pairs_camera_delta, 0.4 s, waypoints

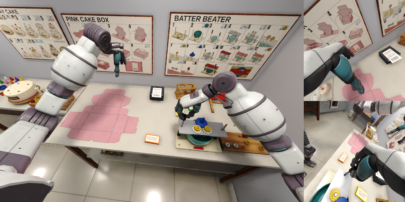R 179 78 635, 1 68 73, -99 -8 8, 12, tips 21 41 153, 34 74 154, 9 71 154. L -199 -212 747, 0 68 73, -12 72 -68, 119, tips 21 13 152, 30 -130 154, 6 -130 154. Base. Camera 748, 0 -68 -73

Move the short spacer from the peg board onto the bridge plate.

R: position x=+0 y=+7 z=+6 rotation rx=-0.5 ry=-0.8 rz=+0.8 grip=-12 thumb thumb_x=+0 thumb_y=+7 thumb_z=-2 index index_x=-1 index_y=-4 index_z=-2 middle middle_x=+0 middle_y=-4 middle_z=-2 | L: position x=+0 y=+0 z=+0 | base forward=+0 left=+0 turn_left=+0.0
